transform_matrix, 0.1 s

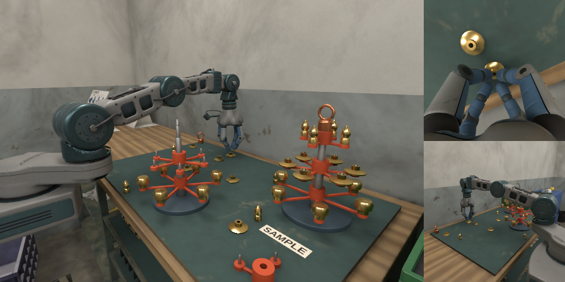R 744 -56 59, 5 -3 -100, 97 23 4, 15, tips 0 -17 158, 17 0 157, 0 17 158, -17 0 157. Base. Camera 87 -739 339, 61 75 -26, 78 -63 -1
matrix: -0.230 0.972 0.046 0.744 0.972 0.232 -0.025 -0.056 -0.035 0.039 -0.999 0.059; gripper: 0.015; thumb: 0.000 -0.017 0.158; index: 0.017 0.000 0.157; middle: 0.000 0.017 0.158; ring: -0.017 0.000 0.157
base: 0.000 0.000 0.000

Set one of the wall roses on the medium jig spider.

matrix: -0.205 0.979 0.014 0.747 0.979 0.206 -0.010 -0.057 -0.013 0.011 -1.000 0.061; thumb: 0.000 -0.017 0.157; middle: 0.000 0.017 0.157
